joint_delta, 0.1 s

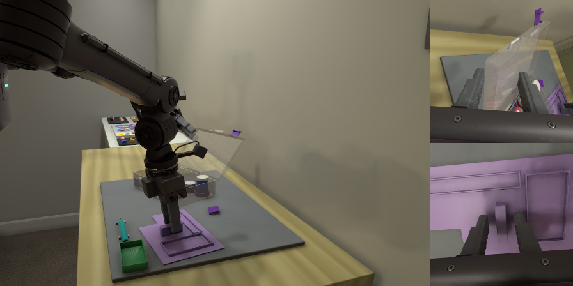R joints 101 68 -121 112 -63 -9 -50, 442 -314 40, 15 1 -99, 4 -100 0, 32. L joints 83 47 -101 84 -15 19 120, 656 78 148, 42 -77 -48, -45 -64 62, 42. Torso joints 706. Base. Camera 218 -971 375, 43 87 -22, 90 -44 1

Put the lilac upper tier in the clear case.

R489494497491514495494500 L500500500501500500500499 B500500500
